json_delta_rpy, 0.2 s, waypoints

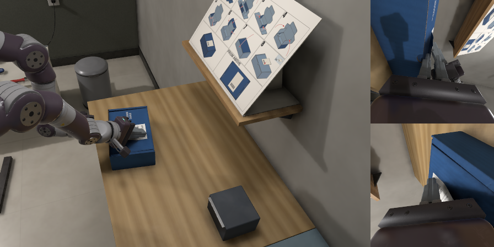R 561 195 89, 77 31 -56, -52 -20 -83, 0. L 474 222 93, 94 -34 -9, 9 -1 100, 13. Base. Camera 421 -531 846, 28 66 -69, 94 -34 5

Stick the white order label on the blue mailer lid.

{"right": {"position": {"x": 0.4, "y": -0.5, "z": -3.8}, "rotation": {"roll": -0.2, "pitch": 0.5, "yaw": 0.0}}, "left": {"position": {"x": -3.3, "y": 0.9, "z": -0.6}, "rotation": {"roll": -0.1, "pitch": 0.1, "yaw": 0.0}, "grip": 0.14}, "base": {"forward": 0.0, "left": -0.1, "turn_left": 0.0}}
